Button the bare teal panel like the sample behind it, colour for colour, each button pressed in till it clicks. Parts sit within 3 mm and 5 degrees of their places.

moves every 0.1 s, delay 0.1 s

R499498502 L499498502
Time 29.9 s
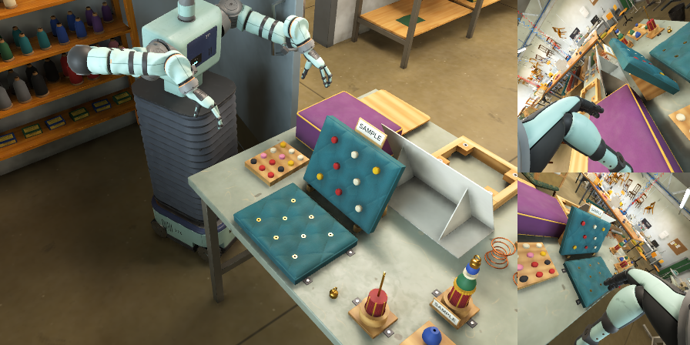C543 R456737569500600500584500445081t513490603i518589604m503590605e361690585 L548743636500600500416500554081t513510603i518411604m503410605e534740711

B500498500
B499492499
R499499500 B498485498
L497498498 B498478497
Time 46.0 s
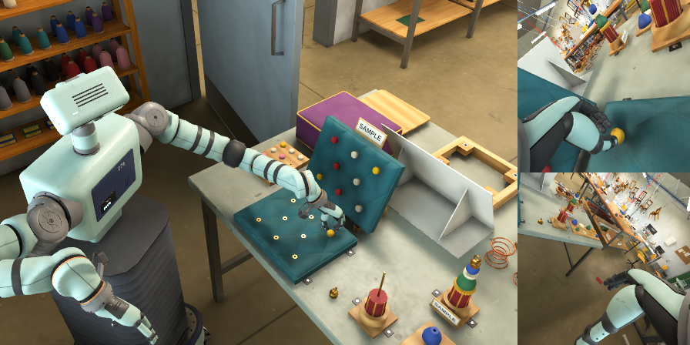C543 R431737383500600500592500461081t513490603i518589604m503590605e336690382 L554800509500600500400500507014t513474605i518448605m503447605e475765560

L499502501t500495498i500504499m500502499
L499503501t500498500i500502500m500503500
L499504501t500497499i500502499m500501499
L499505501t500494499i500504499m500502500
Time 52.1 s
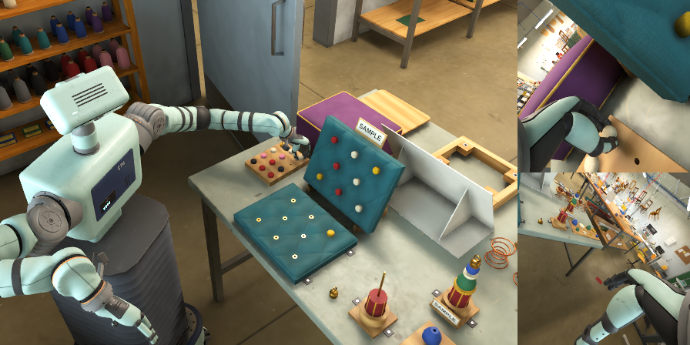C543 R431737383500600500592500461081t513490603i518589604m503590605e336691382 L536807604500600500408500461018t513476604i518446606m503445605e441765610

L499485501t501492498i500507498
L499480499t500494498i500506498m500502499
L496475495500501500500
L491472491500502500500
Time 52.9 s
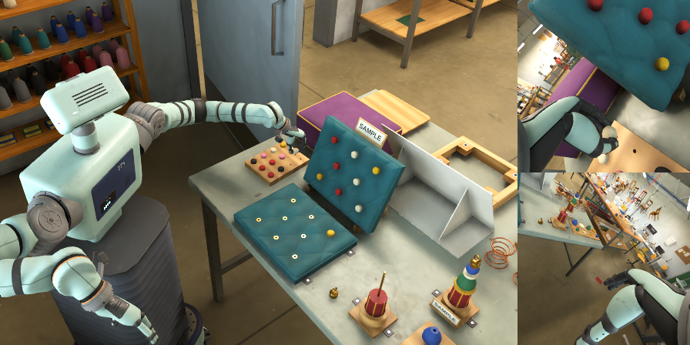C543 R431737383500600500592500461081t513490603i518589604m503590605e336691382 L529792596500600500406500466018t512477604i518447605m503446605e438760615

L474498458499507501500
L481499454499507501500t501490498i499507498
L492499452500508501500m501503499
L502499451500508501500e524510481
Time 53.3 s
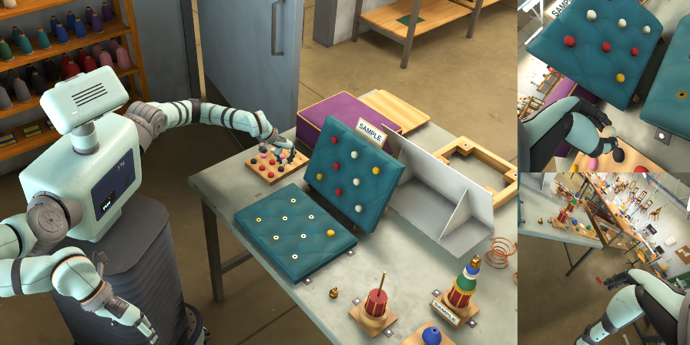C543 R431737383500600500592500461081t513490603i518589604m503590605e336691382 L519791580500600500403500475018t512476604i518447605m503445605e436761615

L512499452499507500500
L520499455499507500500
L523499457499507500500
L524498457499507500500
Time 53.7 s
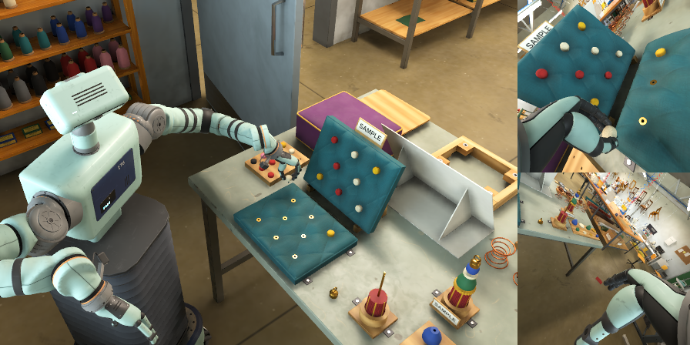C543 R432737383500600500592500461081t513490603i518589604m503590605e336691382 L524791556500600501401500487018t512476604i518447605m504445605e449765605

L524499457499508499500
L524501458499507499500
L521505463500504500500
L517508470
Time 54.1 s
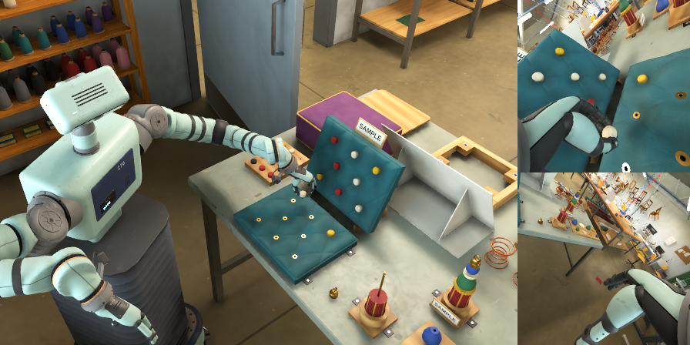C543 R431737383500600500592500461081t513490603i518589604m503590605e336690382 L535792537500600500400500498018t512476604i518447605m504445605e462767590

L511511481
L504512492499500499500
L500507498t502490497
hold
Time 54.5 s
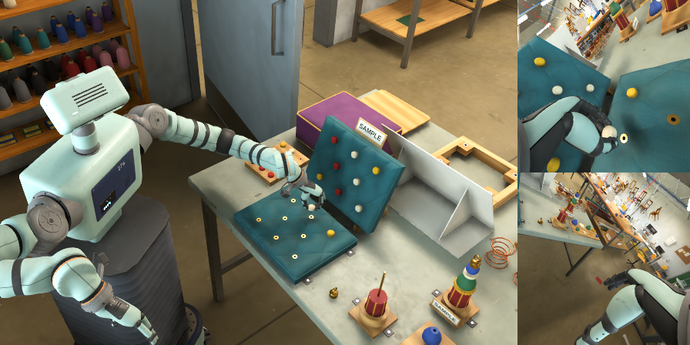C543 R432737383500600500592500461081t513490603i518589604m503590605e336690382 L540797528499600500400499499018t512476604i518447605m504445605e466769581

hold
hold
Lt502493499i500505499m500502500
hold
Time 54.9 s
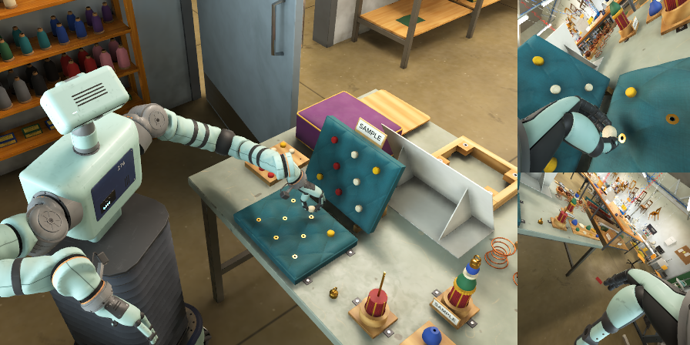C543 R431737383500600500592500461081t513490603i518589604m503590605e336690382 L540797528500600500400500499018t513476604i518446605m504445605e466769581

hold
L500499502t501493498m500502499
hold
hold
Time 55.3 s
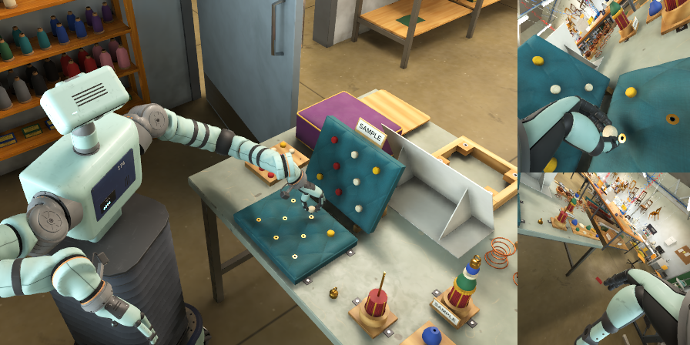C543 R431737383500600500592500461081t513490603i518589604m503590605e336690382 L540797528500600500400500499018t514476605i518446606m504445606e466769581

L499498500
hold
L499501500
L499505500
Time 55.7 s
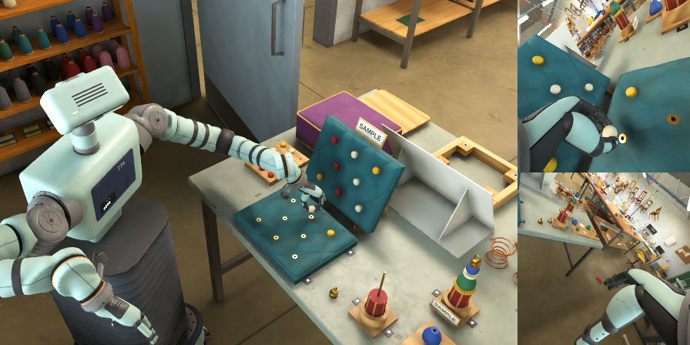C543 R431737383500600500592500461081t513490603i518589604m503590605e336690382 L540797528500600500400500499018t514476604i518446606m504445605e466769581

L499508500
L499510500
L499510500
L499508501
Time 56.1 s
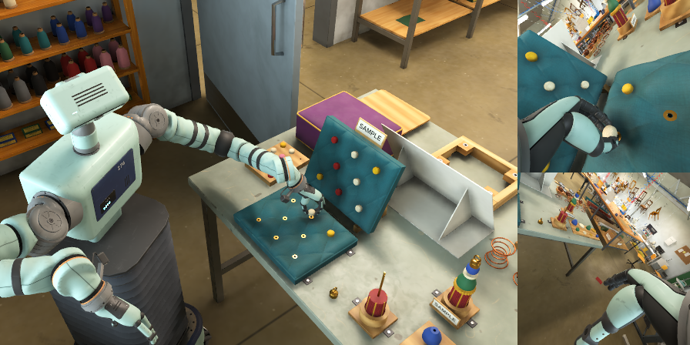C543 R431737383500600500592500461081t513490603i518589604m503590605e336690382 L540801528500600500400500499018t514476604i518446606m504445605e465770581

L499505501t500497499i499503499m500501499
Lt500501500i500501500m500500501
L499498500i500499500m500499500
L499497501t500501500i500498500m500498500
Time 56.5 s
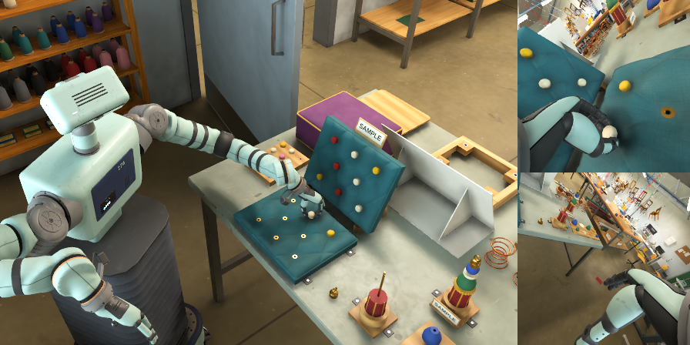C543 R431737383500600500592500461081t513490603i518589604m503590605e336690382 L540804528500600500400500499020t513478604i518446606m504445606e465771580

L499495501t500502500i500497500m500497500
L499492501t500503500i500497500m500497500
L500490501t499495500i499507499m500505500
L500491501m500505500
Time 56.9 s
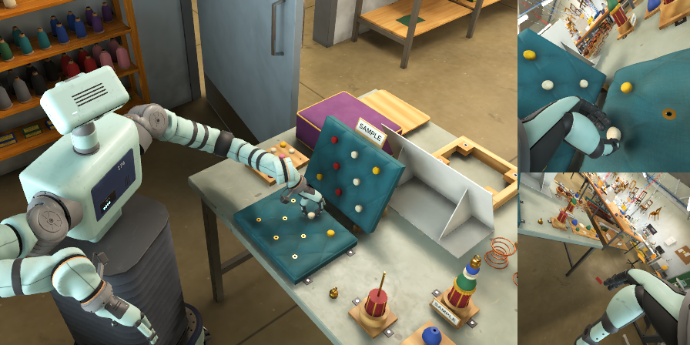C543 R431737383500600500592500461081t513490603i518589604m503590605e336690382 L540802528500600500400500499024t513479604i518443606m504442605e465771581

L499493500m500505500
Lt500495500i500504500m500506500
L499499501t500496500
L499502501t500496500
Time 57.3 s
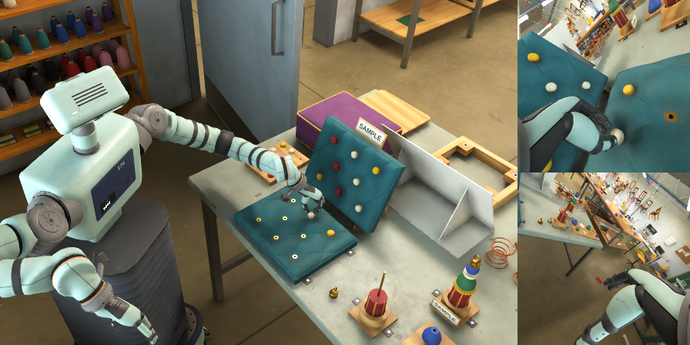C543 R431737383500600500592500461081t513490603i518589604m503590605e336690382 L540800528500600500400500499010t513473604i517451605m504450606e465770581

L499504501t500497499i500503499m500501499
L499505501t501493498i500505498m500503499
L499506501t500499500i500501500m500501500
L499507501t500497500i500502500m500502500
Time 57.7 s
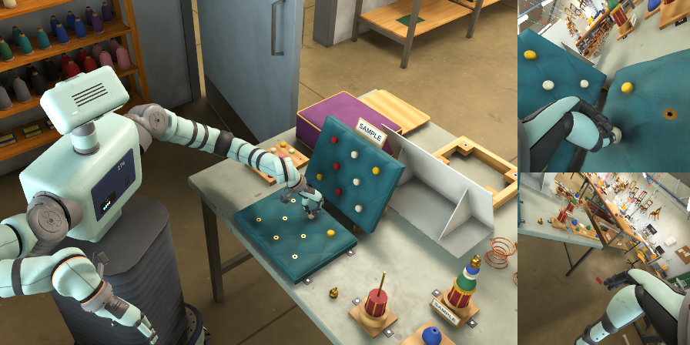C543 R431737383500600500592500461081t513490603i518589604m503590605e336690382 L540802528500600500400500499003t513468604i518454604m504452605e465771581

L499511501t500494498i500503499m500502499
L499515502
L499517502t500495498i500502499m500501500
Lt500494498
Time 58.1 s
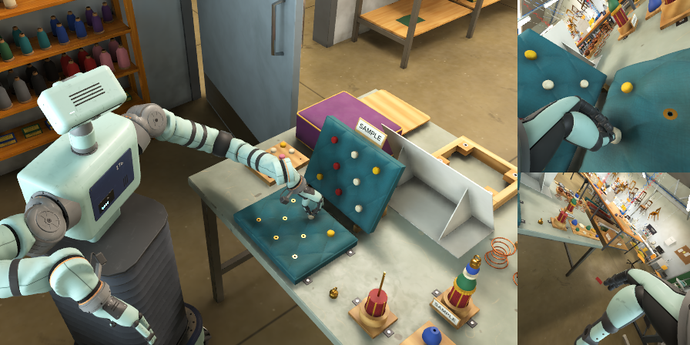C543 R430737383500600501592500461081t513490603i518589604m503590605e336690382 L540803528501600500400501499000t513467603i518456604m504454604e465771580

Li500503499m500501500
hold
Lt500493498
L499510502t500495498i500501499m500500501
L499498502t500503500i500494501m500494501
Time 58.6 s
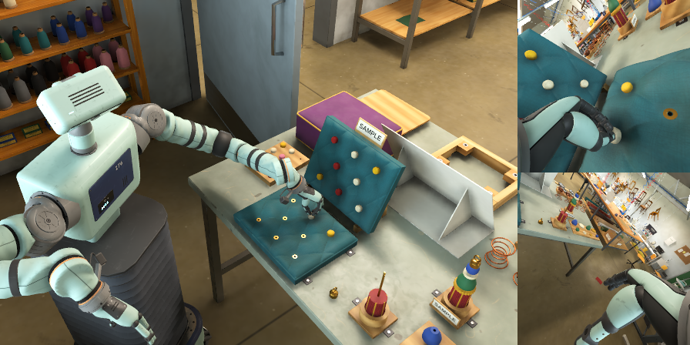C543 R430737383500600501592500461081t513490603i518589604m503590605e336691382 L540803528501600500400501499000t513467603i518456604m504454604e465771580

L496485506500499501500t500513501i500487501m500487501
L491472514500496500500t500517502i500485502m500486501
L483472524500494500500i500489501
L476481535500493500500
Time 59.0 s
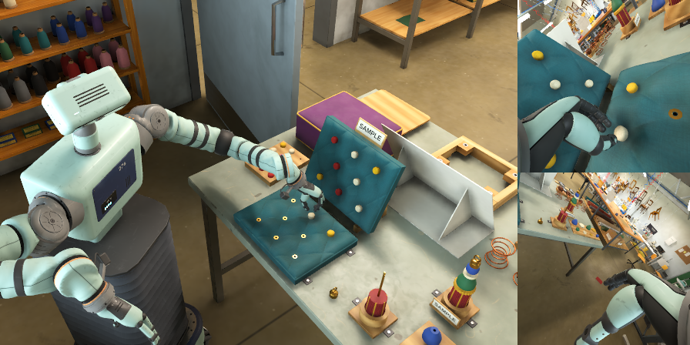C543 R432738383500600500592500461081t513490603i518589604m503590605e336691382 L540799530500600500400500498014t513473604i518447605m504446605e464770583

L472491541500492500500
L472497543500492500500
L473499544500492501500
L473499544501492501500
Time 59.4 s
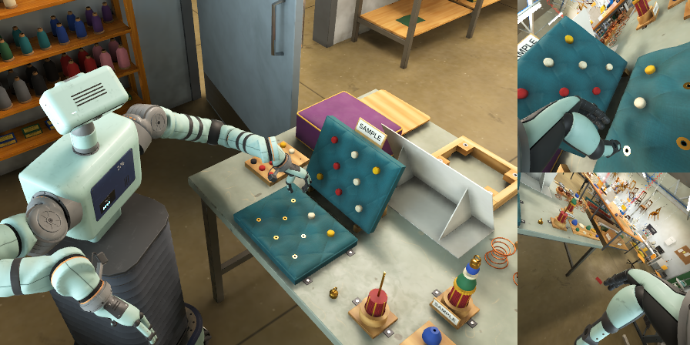C543 R431737383500600500592500461081t513490603i518589604m503590605e336690382 L528793547501600499401501485030t513482605i518439606m504439605e455769597

L472499544501492500500
L471500544500492500500
L472502542500493501500
L475506538501494501500
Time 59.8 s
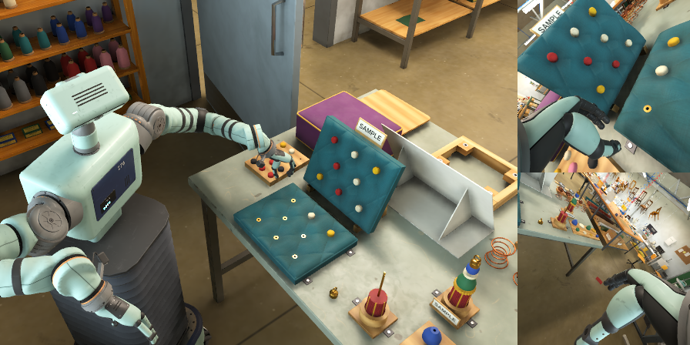C543 R431737383500600500592500461081t513490603i518589604m503590605e336690382 L516793566501600499404501474031t513482605i518439606m504439605e439766611

L481510529
L488513518
L493511510
L497504504500499500500
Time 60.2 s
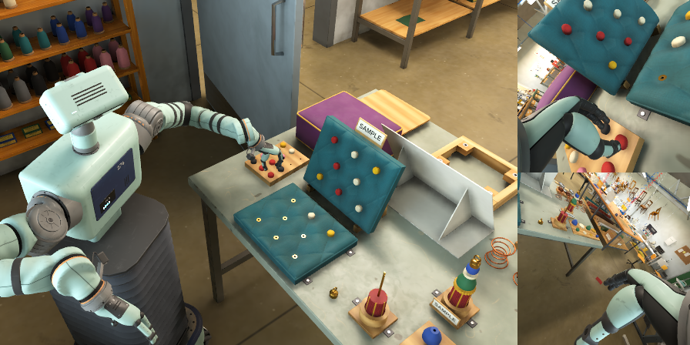C543 R431737383500600500592500461081t513490603i518589604m503590605e336691382 L507797579500600500405500469031t513482605i518439606m504439605e426765617

hold
hold
hold
L499508500
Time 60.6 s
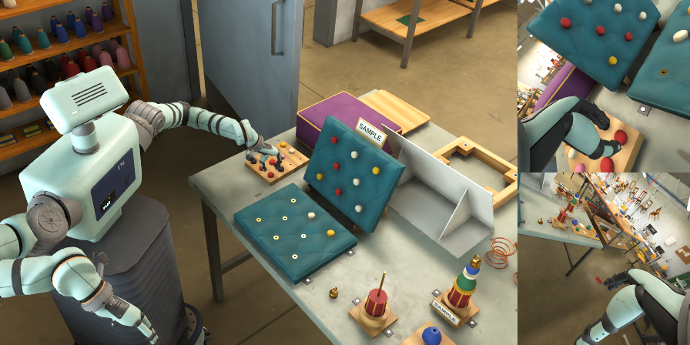C543 R431737383500600500592500461081t513490603i518589604m503590605e336691382 L507799580500600500405500468031t513482605i518439606m504439605e425765617

L499516500
L499516500
L499513500t500496500i500504500m500503500
L499508500t500494500i500506500m500505500
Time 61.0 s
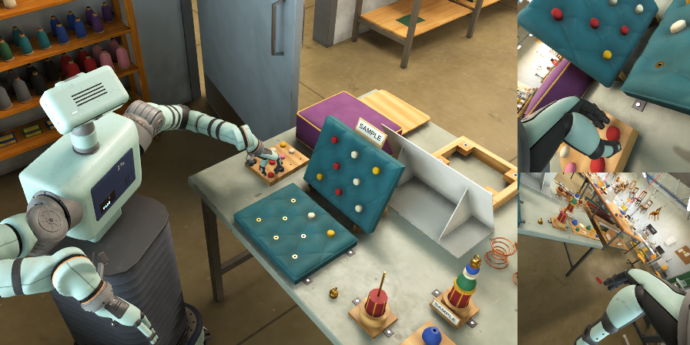C543 R431737383500600500592500461081t513490603i518589604m503590605e336691382 L507805580500600500405500468031t513482605i518439606m504439605e424768616

L499504500t500494500i500506500m500505500
Lt500495500i500506500m500505500
Lt500495500m500505500
Lt500496499i500504499m500501500
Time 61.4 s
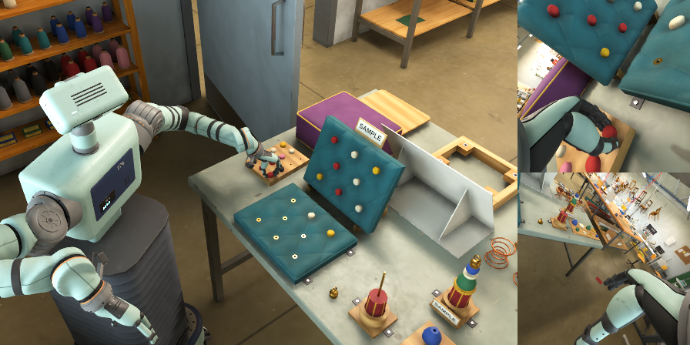C543 R431737383500600500592500461081t513490603i518589604m503590605e336691382 L507807580500600500405500468021t513477605i518444606m504444605e423769615

Lt500493498i500506498m500501499
Lt500490497i500506498
Lt501489497i499508498m500504498
hold
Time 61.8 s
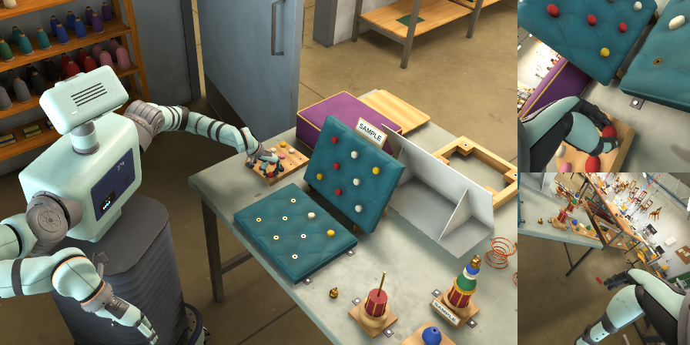C543 R431737383500600500592500461081t513490603i518589604m503590605e336691382 L507807580500600500405500468018t513476605i518446606m504445605e423769615

L499496501
L499491501
L499485501t501493498i500506498m500503499
L499481500
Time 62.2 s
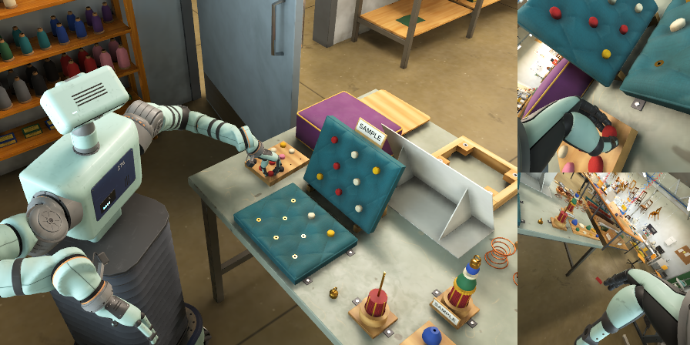C543 R432737383500600500592500461081t513490603i518589604m503590605e336691382 L507805580500600500405500468018t513476604i518446606m503445605e423768615

L501476497500502500500
L504474491500504500500
L510477482500505500500m500502500
L516483473500506500500
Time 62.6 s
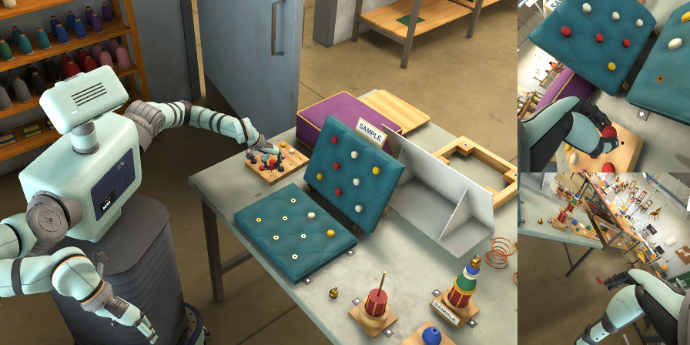C543 R431737383500600500592500461081t513490603i518589604m503590605e336691382 L508795577500600500404500472018t513477604i518446605m503446605e427764617

L520490466500507500500t501491498
L521495462500507500500m500503499
L521498462500507500500t501490498i499507499
L520501463499507500500t501489497i499507498
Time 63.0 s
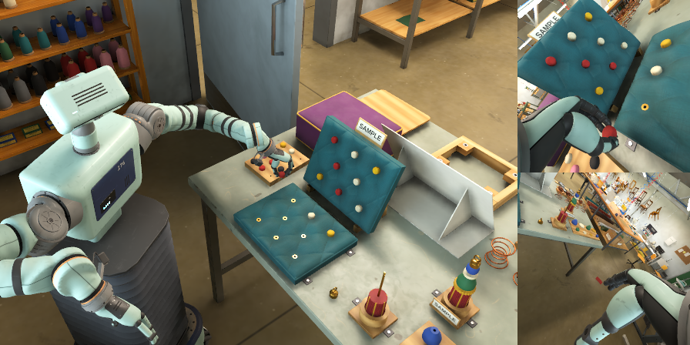C543 R432737383500600500592500461081t513490603i518589604m503590605e336691382 L518792562500600501402500482018t513476604i518446605m503445605e442764611

L518505467499506499500
L514509473500505499500m501504499
L508511484
L503511493
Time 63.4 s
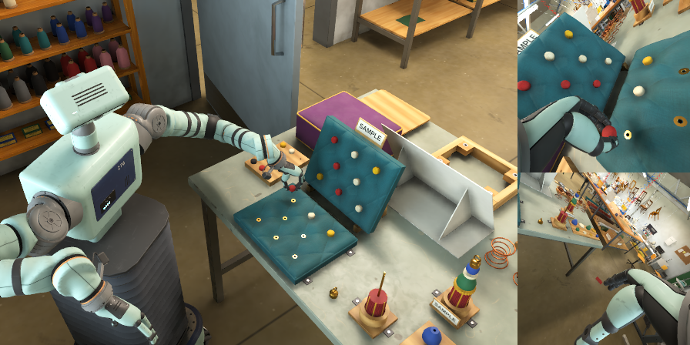C543 R431737383500600500592500461081t513490603i518589604m503590605e336690382 L525795548500600501401500490018t513476604i517446606m503446605e452767601

Lt500491498i500506498m500503499
L499501500t500493499
hold
Lt501492498i500505499
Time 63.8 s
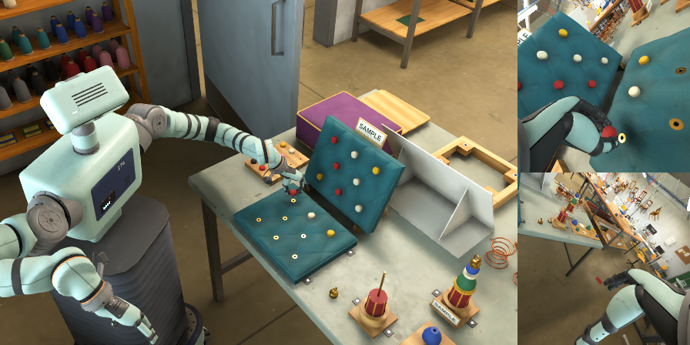C543 R431737383500600500592500461081t513490603i518589604m503590605e336690382 L526798547500600501401500490018t513477605i518447605m503446605e453769599

L500499501m500502499
L500502501
L500506500
L500509500
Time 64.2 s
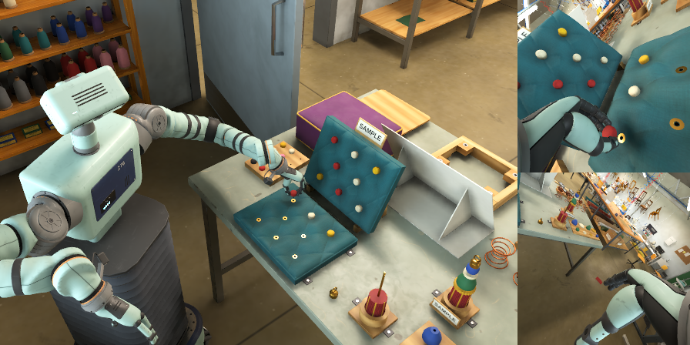C543 R431737383500600500592500461081t513490603i518589604m503590605e336690382 L526799547500600501401500490018t513476605i518446606m503445605e452769599

L500510500
L499509500
L499507500t501494499i499504499
Lt500498500i500501500m500501500
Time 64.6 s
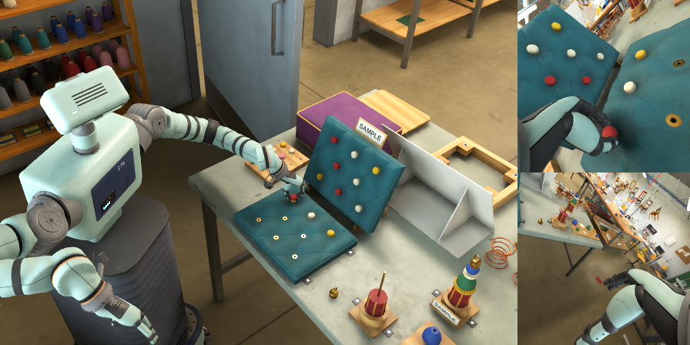C543 R431737383500600500592500461081t513490603i518589604m503590605e336690382 L526803547500600501401500490018t513476605i518446606m503445605e452771598

L499499501t500501500i500499500m500499500
L499497501t500501500i500499500m500498500
L499496501t500502500i500498500m500498500
L499494501t500502500i500497500m500497500
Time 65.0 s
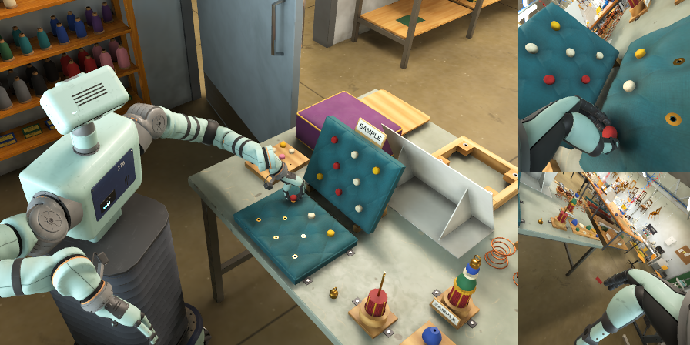C543 R431737383500600500592500461081t513490603i518589604m503590605e336690382 L526804547500600501401500490021t513478605i518445606m503444605e451771598

L499491501t500495500i500505500m500504500
L499490501t500493500i500507500m500506500
L499492501i500508500
Lt500494499i500505499m500506499
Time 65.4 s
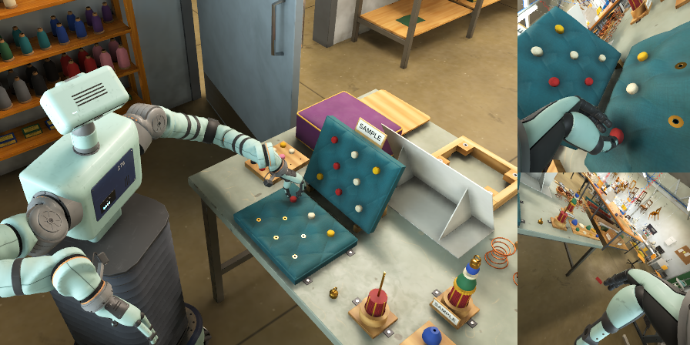C543 R431737383500600500592500461081t513490603i518589604m503590605e336690382 L526801548500600500401500490014t513474605i518449606m503447606e452770598

Li500504498m500502499
L500501501t500492498i499506498m500503499
L500503501t500500499i499500500m501500500
L499504500t500498499i500501500m500501500
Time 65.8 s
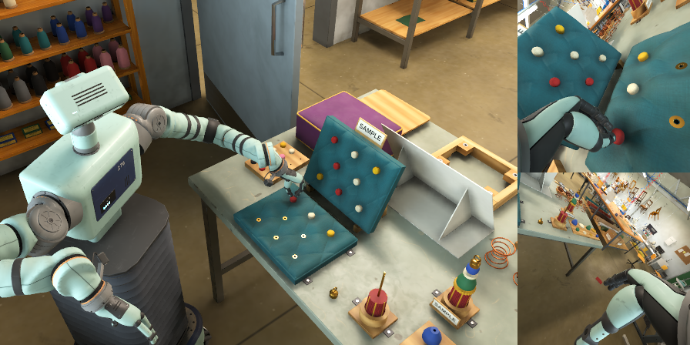C543 R431737383500600500592500461081t513490603i518589604m503590605e336690382 L526801548500600501401500490002t513468604i517455604m503451605e452770598

L499505500t501495498i500503499m500502499
L499507501t501493498i500505498
L499508501
L499512502i500503499
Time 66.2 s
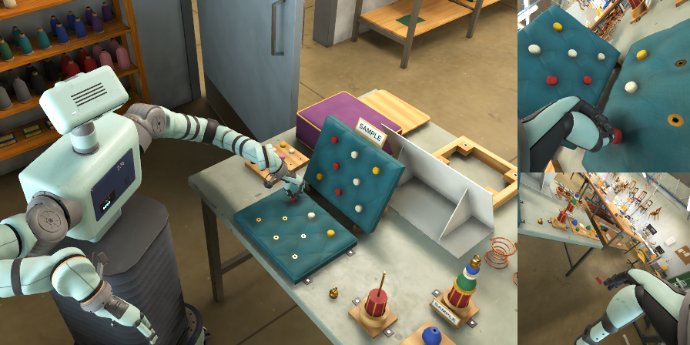C543 R431737383500600500592500461081t513490603i518589604m503590605e336690382 L526803548501600500401501490000t513466603i518455604m503453604e451771598

L499516502
hold
hold
hold
L499504502t500498499i500502499m500499500
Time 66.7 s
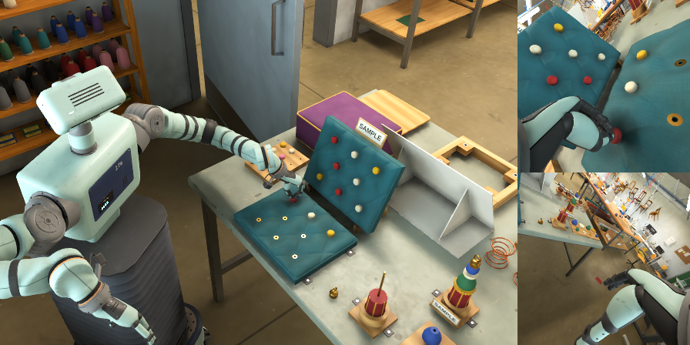C543 R430737382500600501592500461081t513490603i518589604m503590605e336691382 L526803548502600500401502490000t513466603i518455604m503453604e451771598

L499492504t500505501i500495501m500494501
L496479510500498501500t499515502i500488501m500488502
L490470518500495500500t499517502i500485501m500488501
L482476530500493500500
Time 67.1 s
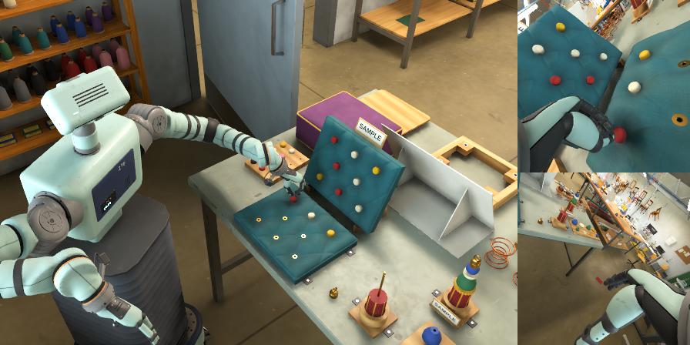C543 R432738383500600500592500461081t513490603i518589604m503590605e336691382 L526799550500600500401500489009t513470603i518450605m503447605e451770600

L479487539500493500500m500496500
L482494545500493500500
L486498547500492500500
L493500548500492501500
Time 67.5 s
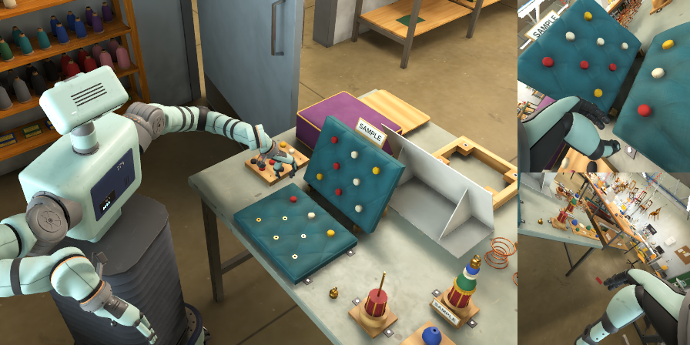C543 R431737383500600500592500461081t513490603i518589604m503590605e336690382 L518793566501600500402501478030t512482604i518439605m503439605e442764611

L501499548500492501500
L507499547501492500500
L512499547501492500500
L515499546501492500500
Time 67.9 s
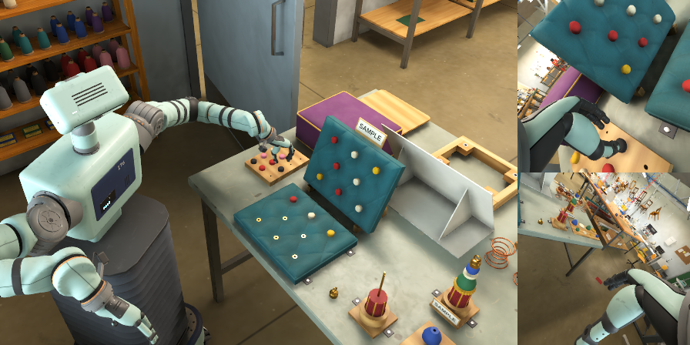C543 R431737383500600500592500461081t513490603i518589604m503590605e336691382 L518793587500600499406500467031t512482604i518439605m503439605e433760617

L516501545501493499500e502500499
L516504541500494499500
L514507535500496500500
L509511524501498500500
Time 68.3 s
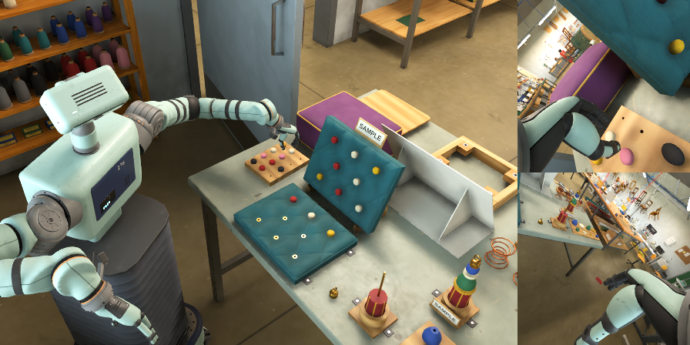C543 R431737383500600500592500461081t513490603i518589604m503590605e336691382 L525794606500600499410499457031t512482604i518439605m503439605e433759618

L505512513
L502507506
hold
hold
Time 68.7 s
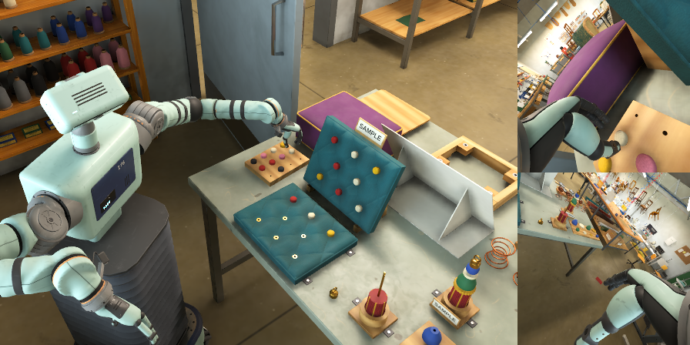C543 R432737383500600500592500461081t513490603i518589604m503590605e336691382 L528799614500600500411499455031t512482604i518439605m503439605e434760617

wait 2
L499499499
hold
L499498499
hold
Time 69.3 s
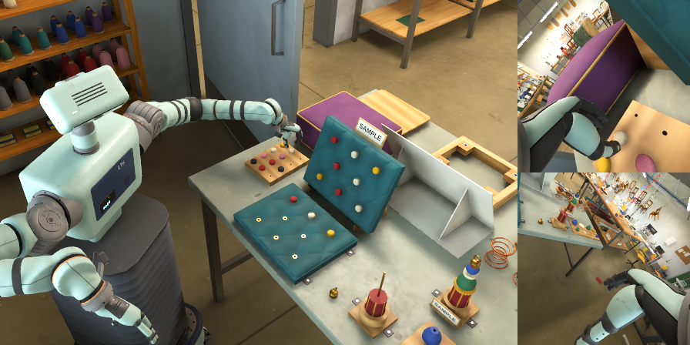C543 R431737383500600500592500461081t513490603i518589604m503590605e336691382 L528799614500600500411500455031t512482604i518439605m503439605e434760617

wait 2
L498507500
L498515500
L498516501
L499513500t500497500i500503500m500503500
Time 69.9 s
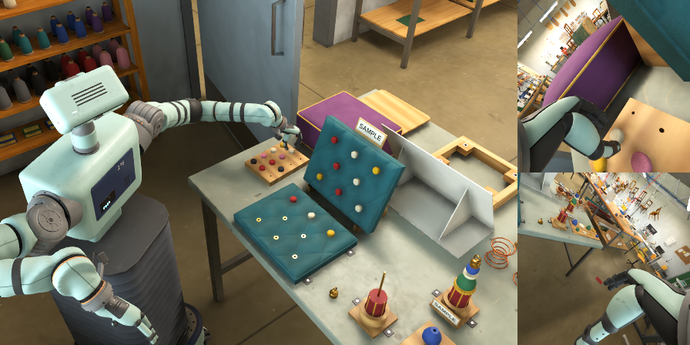C543 R431737383500600500592500461081t513490603i518589604m503590605e336691382 L528802613500600500411500455031t512482604i518439605m503439605e434762616

L499508500t500495500i500505500m500505500
L499503500t500495500m500505500
Lt500495500i500505500m500505500
Lt500496500i500505500m500505500
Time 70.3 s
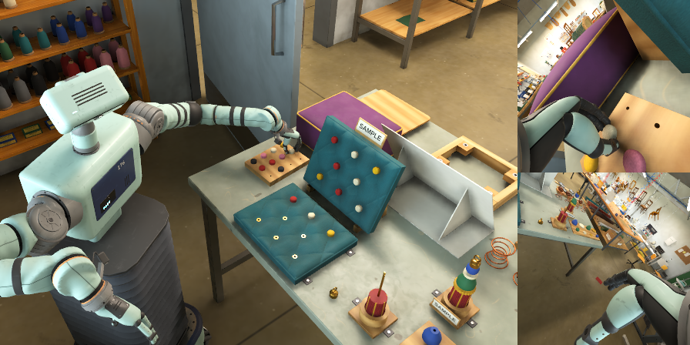C543 R431737383500600500592500461081t513490603i518589604m503590605e336691382 L528807614500600500411500455023t512478604i518442605m503443605e433764615

Lt500498500i500505500
Lt501497499i500502499m500501499
Lt501492498i500504498m500501499
Lt501490497i500505498m500502498
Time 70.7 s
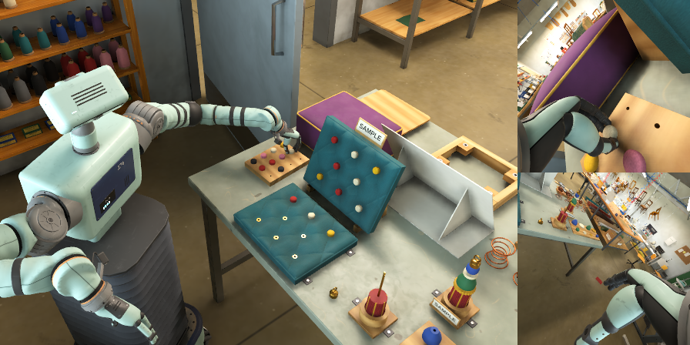C543 R431737383500600500592500461081t513490603i518589604m503590605e336691382 L528807614500600500411500455020t512477605i518445606m503446606e433764615

L499499500i499506499m500503499
L499495500m500504499
L499490500
L499485501t500495499i500504499m501503499
